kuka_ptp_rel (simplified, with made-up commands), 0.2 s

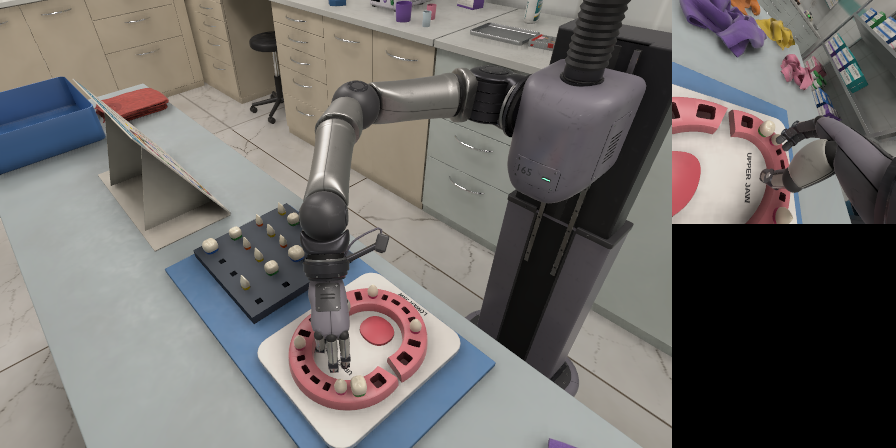R joints 97 30 78 76 -78 -47 -8, 606 -9 84, 0 0 -100, 64 77 0, 38, tips 13 14 105, 20 64 105, 5 65 105, -8 34 53. Torso joints 755. Base. Camera 837 300 645, -47 -61 -64, -76 64 -5

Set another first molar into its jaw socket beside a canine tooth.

PTP_REL {A1 1.92, A2 6.85, A3 -2.41, A4 6.46, A5 -6.19, A6 1.04, A7 10.03}
GRIP(38.2)
SET_torso({t1 2.0})
